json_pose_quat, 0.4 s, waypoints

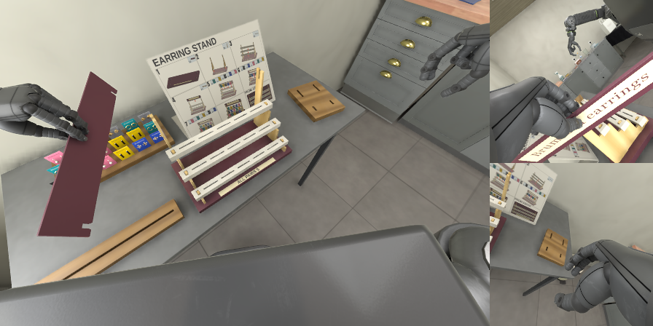R 359 -399 1094, 0 0 -100, 100 0 0, 36, tips 13 15 104, 20 63 105, 5 63 105, -9 34 56, -18 32 50. L 361 249 1056, 9 -46 -88, -12 88 -47, 0, tips 13 -33 104, 21 -43 105, 6 -44 105, -8 -34 49, -17 -32 45. Base. Camera 118 -10 1298, 51 -7 -86, -14 -99 0
{"right": {"position": [0.359, -0.399, 1.094], "rotation": [0.000, 0.706, 0.709, 0.003], "gripper": 0.036, "thumb": [0.013, 0.015, 0.104], "index": [0.020, 0.063, 0.105], "middle": [0.005, 0.063, 0.105], "ring": [-0.009, 0.034, 0.056], "little": [-0.018, 0.032, 0.050]}, "left": {"position": [0.361, 0.249, 1.056], "rotation": [0.028, -0.066, 0.968, -0.241], "gripper": 0.000, "thumb": [0.013, -0.033, 0.104], "index": [0.021, -0.043, 0.105], "middle": [0.006, -0.044, 0.105], "ring": [-0.008, -0.034, 0.049], "little": [-0.017, -0.032, 0.045]}, "base": [0.000, 0.000, 0.000]}

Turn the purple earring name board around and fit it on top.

{"right": {"position": [0.360, -0.400, 1.094], "rotation": [-0.001, 0.705, 0.709, 0.002], "thumb": [0.013, 0.014, 0.104], "index": [0.020, 0.064, 0.105], "ring": [-0.008, 0.034, 0.055], "little": [-0.017, 0.032, 0.049]}, "left": {"position": [0.424, 0.198, 1.106], "rotation": [-0.003, -0.309, 0.930, -0.200], "thumb": [0.016, -0.060, 0.089], "index": [0.016, -0.029, 0.098], "middle": [0.004, -0.030, 0.097], "little": [-0.016, -0.032, 0.045]}}
